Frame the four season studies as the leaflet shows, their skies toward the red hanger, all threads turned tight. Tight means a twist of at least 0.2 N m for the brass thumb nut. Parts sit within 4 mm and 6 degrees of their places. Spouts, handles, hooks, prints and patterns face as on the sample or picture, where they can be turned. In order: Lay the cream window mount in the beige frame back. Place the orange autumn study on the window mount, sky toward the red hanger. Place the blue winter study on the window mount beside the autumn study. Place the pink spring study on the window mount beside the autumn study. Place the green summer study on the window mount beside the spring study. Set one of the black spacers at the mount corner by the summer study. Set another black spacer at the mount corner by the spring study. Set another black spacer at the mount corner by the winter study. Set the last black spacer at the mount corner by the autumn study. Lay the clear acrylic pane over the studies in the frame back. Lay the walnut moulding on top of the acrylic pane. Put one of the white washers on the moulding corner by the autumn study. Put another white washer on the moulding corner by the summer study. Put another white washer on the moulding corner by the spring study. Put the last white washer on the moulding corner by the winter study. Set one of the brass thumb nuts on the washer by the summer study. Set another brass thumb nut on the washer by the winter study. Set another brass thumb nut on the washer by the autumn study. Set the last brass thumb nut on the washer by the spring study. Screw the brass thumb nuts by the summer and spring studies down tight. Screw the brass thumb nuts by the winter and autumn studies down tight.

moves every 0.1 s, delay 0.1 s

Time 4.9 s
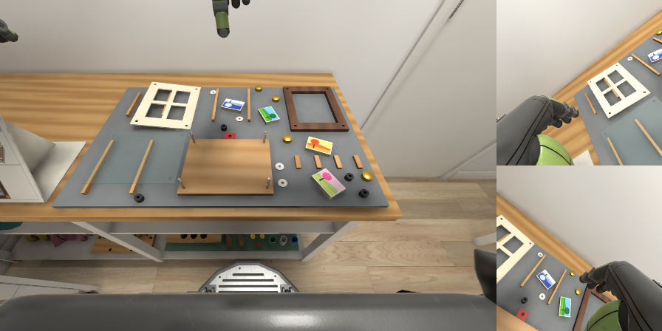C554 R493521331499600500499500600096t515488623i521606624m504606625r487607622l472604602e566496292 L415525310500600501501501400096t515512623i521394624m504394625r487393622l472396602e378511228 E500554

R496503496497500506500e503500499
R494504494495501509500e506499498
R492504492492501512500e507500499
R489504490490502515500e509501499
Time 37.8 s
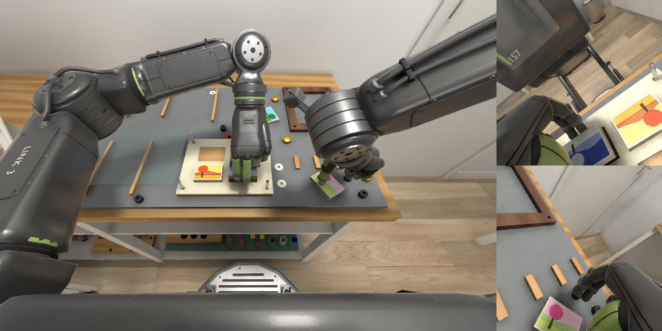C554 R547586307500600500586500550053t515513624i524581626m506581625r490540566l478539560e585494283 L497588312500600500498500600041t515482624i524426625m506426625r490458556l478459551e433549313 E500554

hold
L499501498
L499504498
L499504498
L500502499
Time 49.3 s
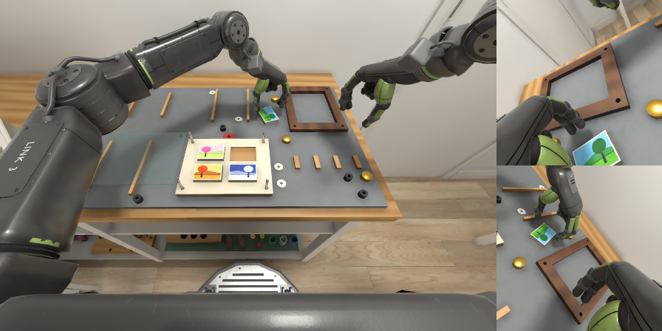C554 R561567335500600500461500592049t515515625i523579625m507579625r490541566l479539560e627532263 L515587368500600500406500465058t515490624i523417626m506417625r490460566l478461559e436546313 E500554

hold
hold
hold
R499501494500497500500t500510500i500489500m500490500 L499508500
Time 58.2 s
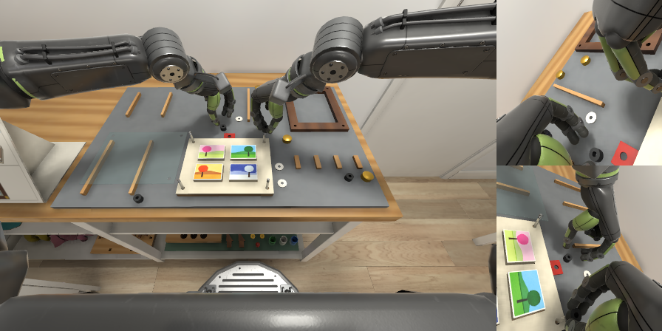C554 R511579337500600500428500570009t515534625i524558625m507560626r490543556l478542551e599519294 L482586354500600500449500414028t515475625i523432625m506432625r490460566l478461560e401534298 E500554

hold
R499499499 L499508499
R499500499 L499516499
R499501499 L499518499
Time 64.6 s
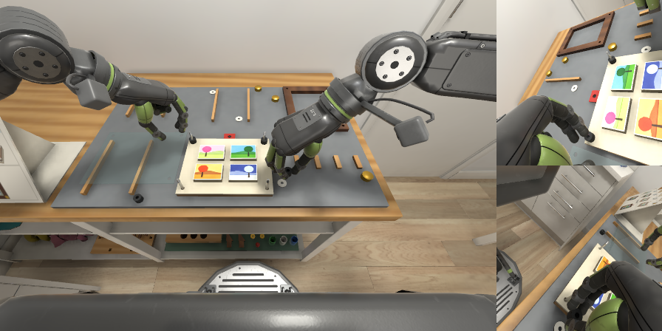C554 R519578304501600500402501481009t515535625i523557626m506560626r490541557l478541552e614528285 L455574325500600500426500432028t515474624i524431625m506430625r490459561l478460556e376536269 E500554

R480502496500494501500e483498516 L478507460500518500500l500500502
R491502498500497501500e493500507 L479512462499518500500r500500502
L480516463499518500500r500500501l500500501
L481518465499517500500r500500501
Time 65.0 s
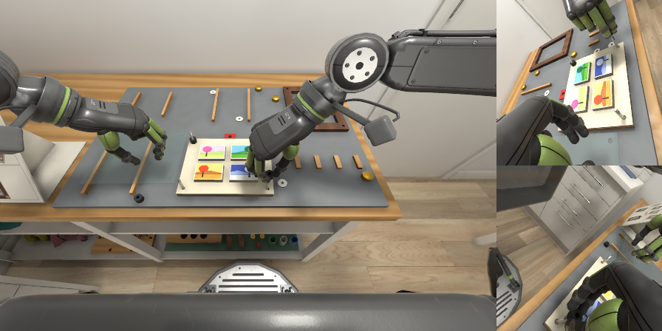C554 R512579302500600500404500473009t515535625i523557625m506560626r490542556l478542551e606527292 L445578308500600500411500454028t515474624i524432625m506431625r490460565l478461559e369543253 E500554

L483517470500515500500
L488516478500512500500
L493513486500509500500
L497507494499505501500
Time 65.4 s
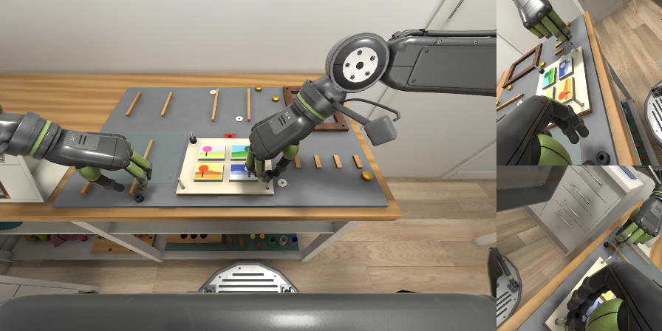C554 R512579302500600500404500473009t515535625i523557625m506560626r490542556l478542551e606527292 L439585297501600501404501473028t515474624i524432625m506431625r490460566l479461560e367549239 E500554

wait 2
L501499500
hold
Rt499511497i500497499r500501499
R502500500
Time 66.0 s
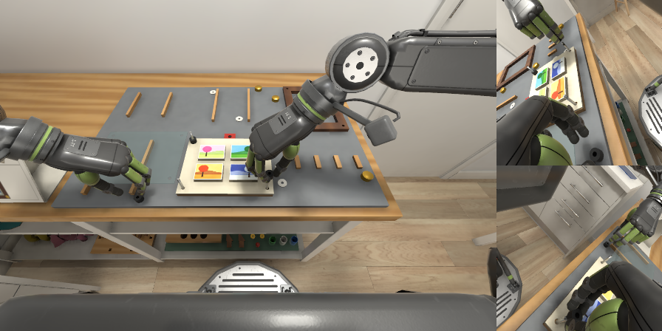C554 R512579302500600500404500473009t515535625i523557625m506560626r490542556l478542551e606527292 L438586296500600500403500476028t515474624i524432625m506431625r490460566l479461560e367550238 E500554

R503500500
hold
L501499500
hold
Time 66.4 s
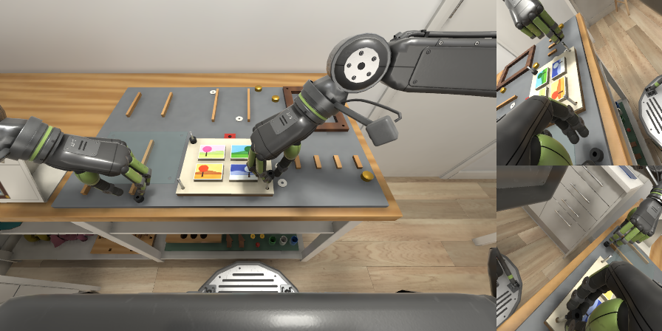C554 R512579303500600500404500473009t515534625i524557625m506560626r490543556l478542551e606527292 L438586296500600500403500476028t515474624i524432625m506431625r490460566l479461560e367550238 E500554

hold
R499500499 L501505500
R498501498 L501510500
R499502498 L501513500501500500500
L501514500
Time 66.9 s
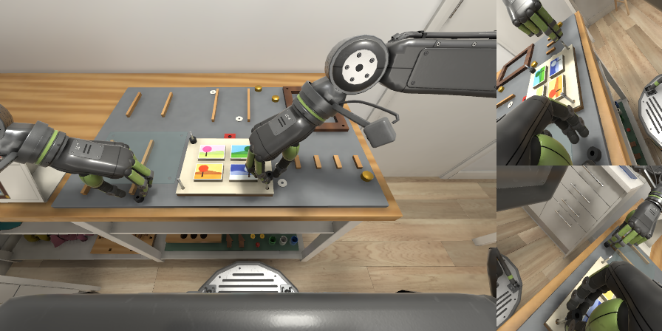C554 R512580302500600500404500473009t515534625i524557625m506560626r490543556l478542551e606527292 L438589297500600500403500476028t515474624i524432625m506431625r490460566l479461560e367550238 E500554

R501501499 L501512499
R501502500 L500509500t500496500i500504500m500504500
R501504500 L500506500
R501505500 L501502500t500496500m500505500
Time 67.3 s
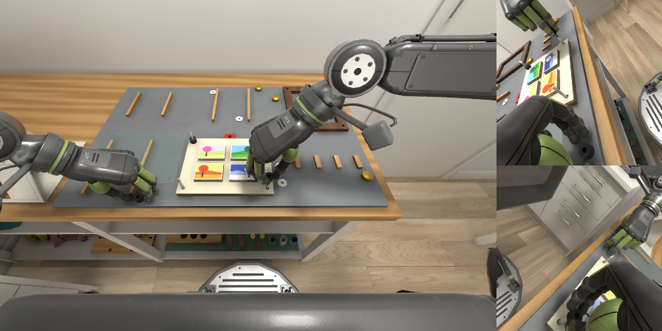C554 R511581302500600500404500473009t515534625i524557625m506560626r490543556l478542551e606527293 L438595297500600500403500476024t515473624i524433625m506433625r490460566l479461560e367550237 E500554

R501507499 Lt500496500i500504500m500505500
R501510499 Li500504500
R501512500 Lt500497500m500505500
R501514500 Lt500497500i499504500m500505500
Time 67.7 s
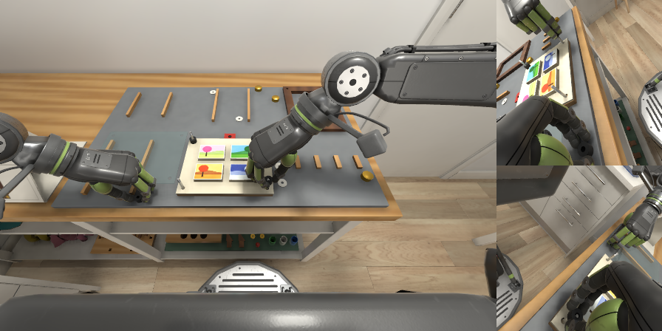C554 R512584302500600500404500473009t515534625i524557625m506560626r490543556l478542551e606529293 L438595297500600501403500475015t515468624i524438625m506439625r490460566l479461560e367550237 E500554

R501513500 Lt500496500i500504500m500505500
R501509499 Lt500501500i500504500m500502500
R501505499t500513496e500499500 Lt500497499i500501500m500501499
R501502500t500510497m500494498 L501498500t501491497i499502499m500503498r500500498l500500498
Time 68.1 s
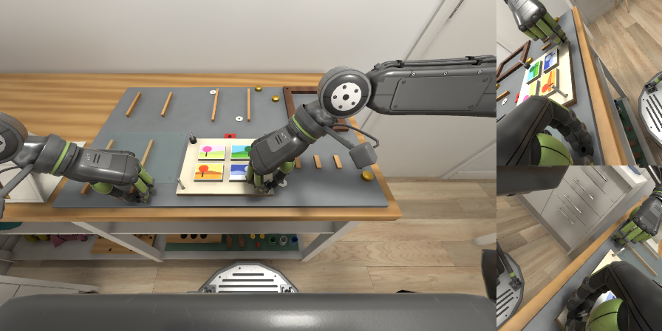C554 R512589302500600500404500473009t515534625i524557625m506560626r490543556l478542551e606532294 L438595297500600501403500476012t515469625i524441626m506442626r490460566l479461560e367550237 E500554

R501501500t500503499i500499499m500498499 L503492500500502500500t501485495i498503498m500505497r500500497l501500497
R501499500t500499500i500501500m500501500 L507485501500505500500t501487496i499505498
R501493500500501500500t500497500i500503500m500503500 L516479503500510500500i499506498m499506498r500500497l501499497
R501486500500503500500t500495500i500505501m500505500 L524475505500515500500i499507498r500500497
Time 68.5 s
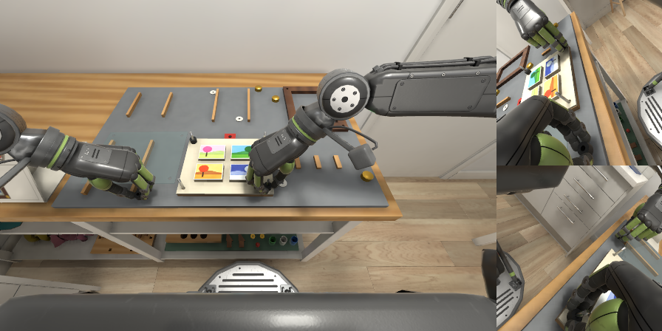C554 R512590302500600500404500473011t515533625i524557625m506561626r490543556l478542551e606531294 L440592297500600501402500479009t516465624i524440625m506442625r490460563l479461557e367550239 E500554

R502481501500508500500t500493499i500508500m500507499r500499504l500500503 L531474507499518500500l500500498e510481548
R503478502500512500500t500496499i500506500m500503499l500499503 L534476508500519500500r500500497l500500498
R506475505500516500500r500498507l501498506 L536480508500518500500
R508473507500519500500r500499503e509481482 L534486507500516500500r500499497l500499498
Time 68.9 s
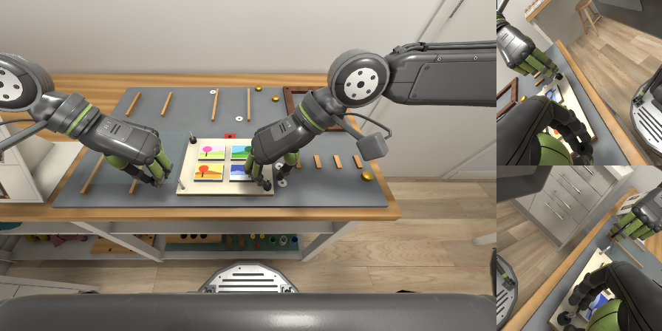C554 R512581303500600499401500486024t515527624i524565625m506567626r490542559l478541554e607527291 L453580300500600500400500507008t516465624i524441625m505443625r490460560l479460554e371543257 E500554

R511473510500519500500t500501500m500499500l500500503e510482480 L526496505500513500500
R514476513501519500500r500500502l500500502 L516504502500509500500t500489497l500499498
R516480515500519499500l500500502 L507505500500505500500r499499498
R517483517500519499500l501499502
